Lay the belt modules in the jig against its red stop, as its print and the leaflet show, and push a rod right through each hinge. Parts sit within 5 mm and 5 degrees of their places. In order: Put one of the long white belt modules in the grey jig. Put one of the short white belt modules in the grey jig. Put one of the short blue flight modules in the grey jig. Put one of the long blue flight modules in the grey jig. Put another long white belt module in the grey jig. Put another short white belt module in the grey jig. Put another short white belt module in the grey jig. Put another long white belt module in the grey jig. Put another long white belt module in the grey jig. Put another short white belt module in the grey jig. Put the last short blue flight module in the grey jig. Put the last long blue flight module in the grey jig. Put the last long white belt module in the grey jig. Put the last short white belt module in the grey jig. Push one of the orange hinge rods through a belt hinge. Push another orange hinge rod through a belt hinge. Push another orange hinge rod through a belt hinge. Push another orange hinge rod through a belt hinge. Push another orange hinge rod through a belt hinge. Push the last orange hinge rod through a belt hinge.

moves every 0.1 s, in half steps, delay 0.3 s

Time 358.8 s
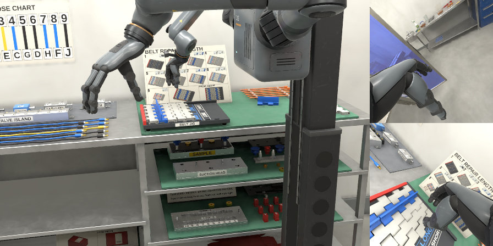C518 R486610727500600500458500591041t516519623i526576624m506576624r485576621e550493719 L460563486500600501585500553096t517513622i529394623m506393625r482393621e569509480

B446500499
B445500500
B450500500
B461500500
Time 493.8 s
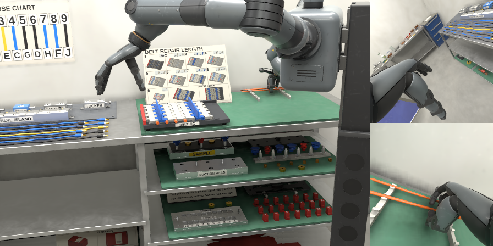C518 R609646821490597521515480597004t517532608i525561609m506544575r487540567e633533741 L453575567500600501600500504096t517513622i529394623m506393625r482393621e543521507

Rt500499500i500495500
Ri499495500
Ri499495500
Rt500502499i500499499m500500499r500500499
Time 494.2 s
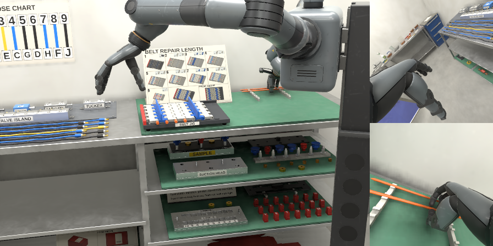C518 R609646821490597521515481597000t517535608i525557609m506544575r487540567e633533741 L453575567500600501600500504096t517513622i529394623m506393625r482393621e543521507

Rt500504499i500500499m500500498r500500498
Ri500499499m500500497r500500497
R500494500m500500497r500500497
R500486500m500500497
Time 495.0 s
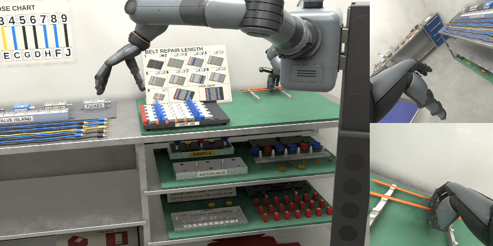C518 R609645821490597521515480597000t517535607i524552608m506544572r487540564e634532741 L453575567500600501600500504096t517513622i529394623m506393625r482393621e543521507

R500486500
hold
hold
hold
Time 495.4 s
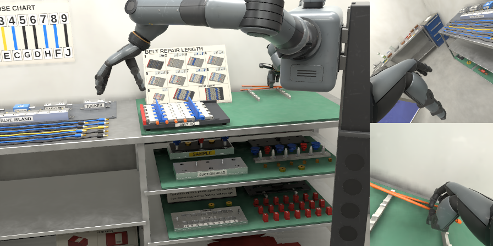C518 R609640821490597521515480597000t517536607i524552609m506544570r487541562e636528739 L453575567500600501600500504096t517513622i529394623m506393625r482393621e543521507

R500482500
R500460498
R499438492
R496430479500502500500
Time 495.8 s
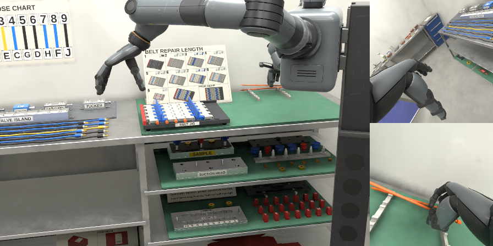C518 R609639821490597521515480597000t517536607i524552609m506544570r487541562e636528739 L453575567500600501600500504096t517513622i529394623m506393625r482393621e543521507

R489444449498504500500
R480466418498504500500
R474486401498506500500
R472498397496506500500
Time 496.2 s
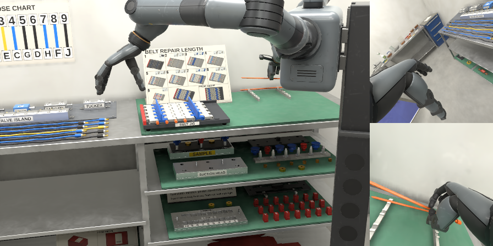C518 R609628819490597522516480597000t517536607i524552609m506544570r487541562e642521735 L453575567500600501600500504096t517513622i529394623m506393625r482393621e543521507

R472502397496506500500
R475504395498506500500
R473504395498508500500e511500493
R471504394496510500500
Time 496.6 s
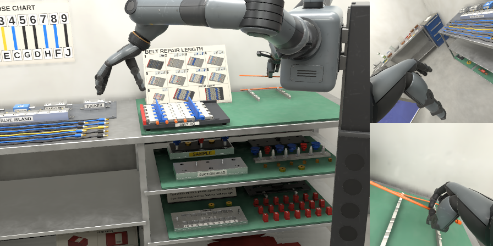C518 R604623799491597520520482596000t517536607i524552609m506544570r487541562e648514728 L453575567500600501600500504096t517513622i529394623m506393625r482393621e543521507

R466504396494510499500
R464504398494512499500
R460502401494516499500
R458504401492518501500
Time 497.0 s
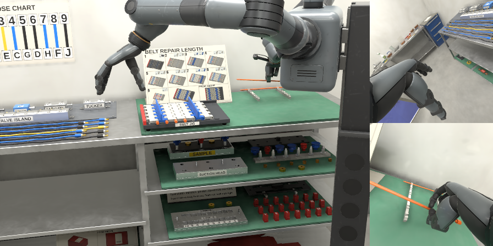C518 R598623776492598520526483595000t517536607i524552609m506544570r487541562e650513726 L453575567500600501600500504096t517513622i529394623m506393625r482393621e543521507

R456504401492520501500
R454502401492522501500
R451502405492524501500
R449504406490526501500
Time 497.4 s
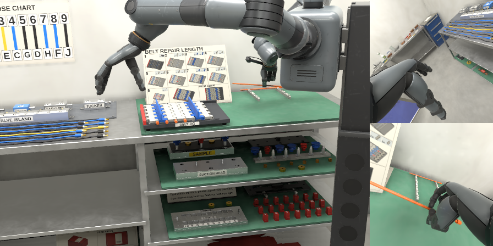C518 R590623754494599516536487592000t517536607i524552609m506544570r487541562e645517731 L453575567500600501600500504096t517513622i529394623m506393625r482393621e543521507

R445504406490528503500e402554532
R443502408490530503500
R443500410490530503500
R443502410487530505500
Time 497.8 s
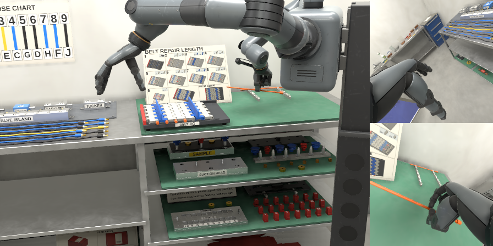C518 R581623735496599512550492586000t517536607i524552609m506544570r487541562e630527741 L453575567500600501600500504096t517513622i529394623m506393625r482393621e543521507

R443502410489532505500
R443502410489532505500
R443502410489530507500
R443502410489532509500e418530474
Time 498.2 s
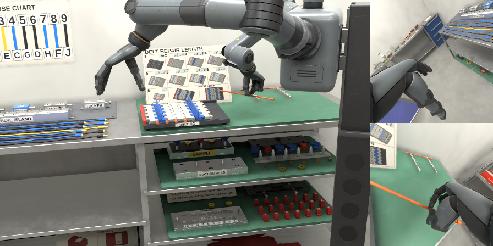C518 R569624715495600506568499573000t517536607i524552609m506544570r487541562e608539744 L453575567500600501600500504096t517513622i529394623m506393625r482393621e543521507

R443502410491532509500e419518470
R443502410491532509500e427524466
R445502410491530509500e434532461
R445502410491530509500
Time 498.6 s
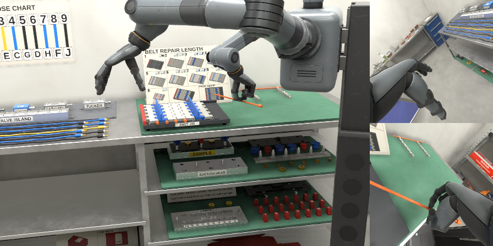C518 R556624695492600500584507555000t517536607i524552609m506544570r487541562e589548740 L453575567500600501600500504096t517513622i529394623m506393625r482393621e543521507

R445502410493532509500
R445500410493532511500
R443502410493530511500
R441506411495530512500
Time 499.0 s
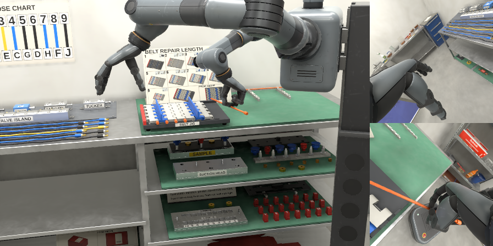C518 R542624672485599497594515530000t517536607i524552609m506544570r487541562e573555731 L453575567500600501600500504096t517513622i529394623m506393625r482393621e543521507

R438520423497526510500
R434536439497520510500
R439552464497512506500
R449558487498504504500
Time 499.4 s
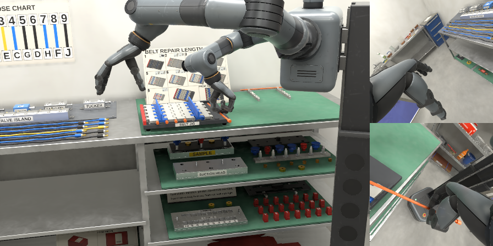C518 R530625652478597498597522506000t517536607i524552609m506544570r487541562e561560719 L453575567500600501600500504096t517513622i529394623m506393625r482393621e543521507

R462550500
R474536503
R486520503
hold
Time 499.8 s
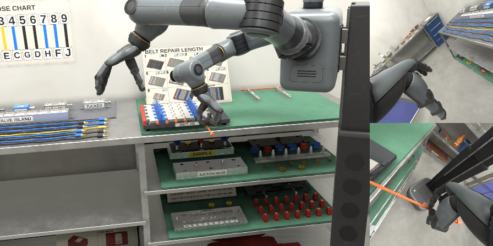C518 R518633643475597499597525496000t517536607i524552609m506544570r487541562e554566708 L453575566500600501600500504096t517513622i529394623m506393625r482393621e543521507

hold
R500500502
hold
R497500508
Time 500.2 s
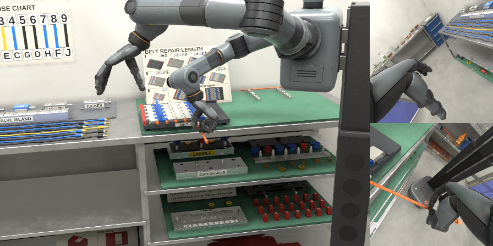C518 R513639643474596499596526496000t517536607i524552609m506544570r487541562e553567705 L453575567500600501600500504096t517513622i529394623m506393625r482393621e543521507

R494500516
R496500518500498500500
R496500518
R498500518
R498500518
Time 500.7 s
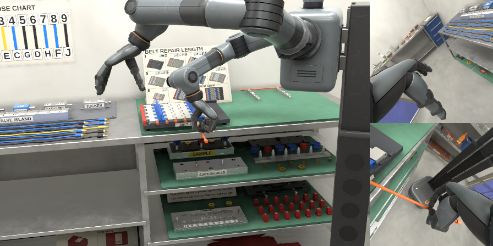C518 R513639644473596499596526497000t517536607i524552609m506544570r487541562e554567706 L453575567500600501600500504096t517513622i529394623m506393625r482393621e543521507

R496500520
R496500522
R499500514
hold
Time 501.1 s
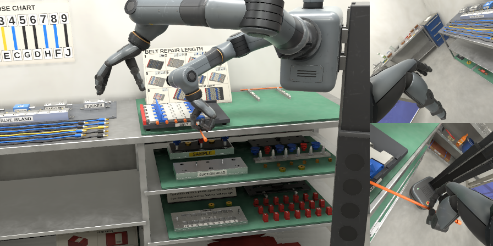C518 R512640648474596498596526497000t517536607i524552609m506544570r487541562e555567708 L453575567500600501600500504096t517513622i529394623m506393625r482393621e543521507

hold
R499500512t500502500i500497498
R495500526m500500499
R494500540r500500499
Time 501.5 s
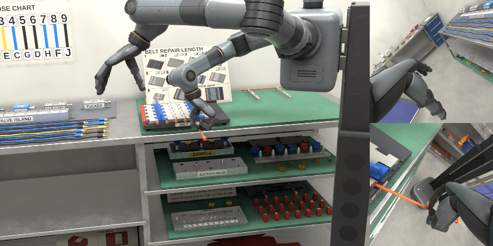C518 R511640651474596498596526497000t517536607i524552609m506544570r487541562e556566710 L453575567500600501600500504096t517513622i529394623m506393625r482393621e543521507

R493500550i500498499
R492500559
R489500563t500502499
R490500561
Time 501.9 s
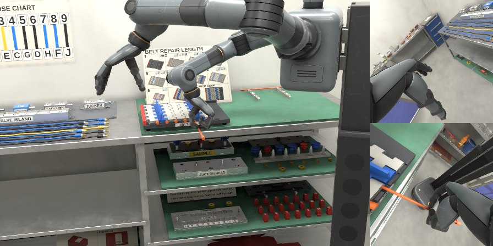C518 R510640656474596498596526497000t517536608i524552608m506544570r487541562e557565712 L453575567500600501600500504096t517513622i529394623m506393625r482393621e543521507

R492500557
R493500548t501502499i500499500
R494500536m500500499
R496500518t500499500i500502501m500500501r500500501
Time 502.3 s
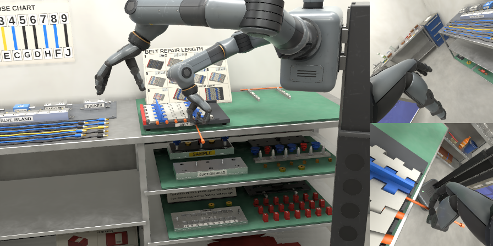C518 R508640669474596498596526497000t517538607i524551608m506544569r487541561e561564718 L453575567500600501600500504096t517513622i529394623m506393625r482393621e543521507

Rt500495500i501508501m500500504r500499504
R500500500t500492501i501512501m500500506r500499505
Ri501511501
Rt500496500r500500502
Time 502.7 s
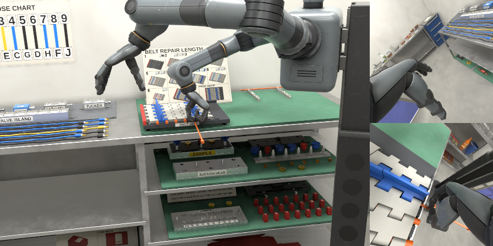C518 R507640677474596498596526497000t517538607i524550608m506544569r487541561e563563721 L453575567500600501600500504096t517513622i529394623m506393625r482393621e543521507

Ri500502500
hold
R500500496
R502500480
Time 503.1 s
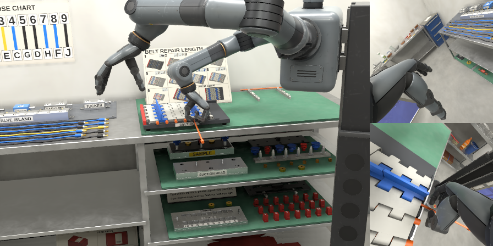C518 R507640677474596498596526497006t517531608i525563609m506544575r487540566e563563721 L453575567500600501600500504096t517513622i529394623m506393625r482393621e543521507

R506500460
R508500441
R510502425
R511502409
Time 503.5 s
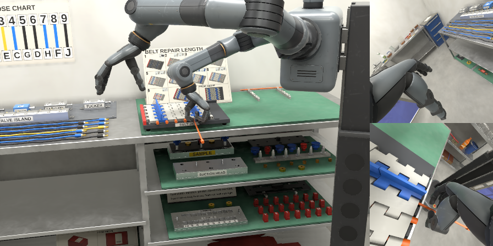C518 R507640675474596498596526497007t517530607i525563609m506544575r487540566e563563720 L453575567500600501600500504096t517513622i529394623m506393625r482393621e543521507

R514502401
R513502411
R512502427
R506502458
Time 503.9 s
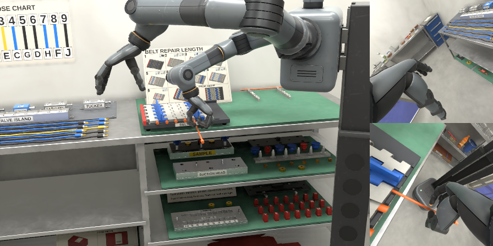C518 R509640660474596499596526497007t517530607i525563609m506544575r487540566e558565713 L453575567500600501600500504096t517513622i529394623m506393625r482393621e543521507

hold
hold
hold
R500504504500506500500
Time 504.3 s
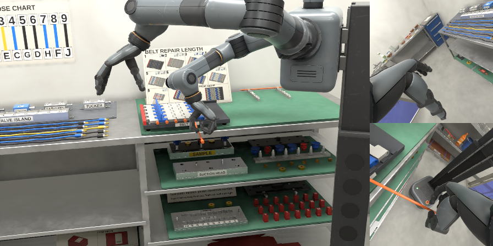C518 R512641644473596499596526497007t517530607i525563609m506544575r487540566e553567705 L453575566500600501600500504096t517513622i529394623m506393625r482393621e543521507

R499508508500510500500
R499510512498512500500
R497510512498514500500
R497508512498514500500
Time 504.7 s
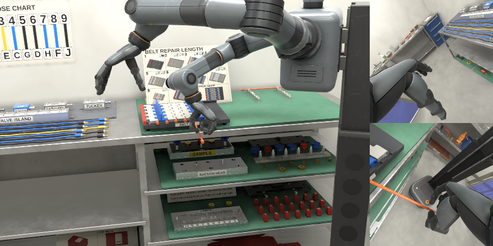C518 R512641645473596499596526495007t517530607i525563609m506544575r487540566e553568705 L453575567500600501600500504096t517513622i529394623m506393625r482393621e543521507

R497506508500510500500
R500504504
hold
hold
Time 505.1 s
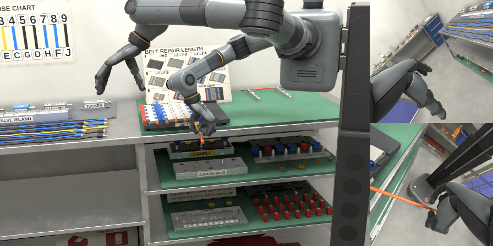C518 R511643647474596501595526485007t517530607i525563609m506544575r487540566e555569707 L453575567500600501600500504096t517513622i529394623m506393625r482393621e543521507

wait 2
R500500500t500503500i500498500
Rt500505500i500495500
hold
Rt500503500i500495500
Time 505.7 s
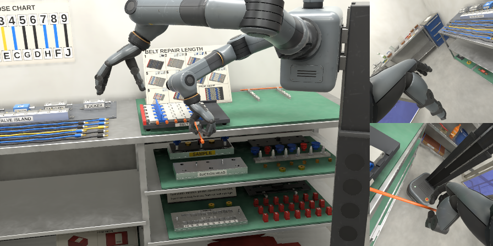C518 R511644647474596501595526484007t517530607i525563609m506544575r487540566e555569707 L453575567500600501600500504096t517513622i529394623m506393625r482393621e543521507

Rt500502500i500495500
Rt500502500i500495500
Rt500503500i500495500
Rt500503500i500496500
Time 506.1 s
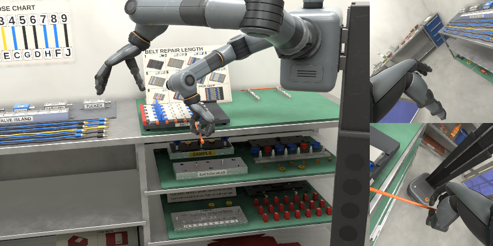C518 R511644647474596501595526484000t517535607i525558609m506544575r487540566e555569707 L453575567500600501600500504096t517513622i529394623m506393625r482393621e543521507

Rt500499500i500499500
Rt501501499i500499498m500500498r500500498
Rm500500497r500500497
R502492500498498500500t501503499i500497499
